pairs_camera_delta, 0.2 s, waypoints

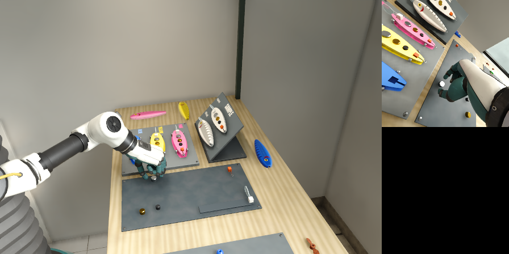R -114 145 946, 4 85 53, 98 -13 13, 18, tips 15 24 124, 15 70 126, 6 43 74, -10 40 66, -22 39 60. Base. Camera 646, -4 -85 -53

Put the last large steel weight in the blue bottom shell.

position x=+0 y=+6 z=+3 rotation rx=+0.0 ry=+0.0 rz=+0.0 grip=-1 thumb thumb_x=+0 thumb_y=+0 thumb_z=+0 index index_x=+0 index_y=+0 index_z=+0 middle middle_x=+0 middle_y=+1 middle_z=+0 ring ring_x=+0 ring_y=+0 ring_z=-1 little little_x=+0 little_y=+0 little_z=-1 | base forward=+0 left=+0 turn_left=+0.0
